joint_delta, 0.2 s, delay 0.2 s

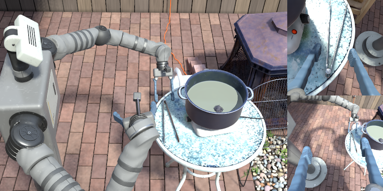R joints 64 49 -21 111 -92 111 -73, 422 -156 544, -6 85 -53, 97 16 15, 124. L joints 64 49 -83 54 -77 83 -122, 595 344 85, 3 -64 -76, -100 -4 0, 70. Camera 391 -1096 1578, 5 70 -71, 100 -6 0

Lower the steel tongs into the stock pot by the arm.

L469436504444506468491500
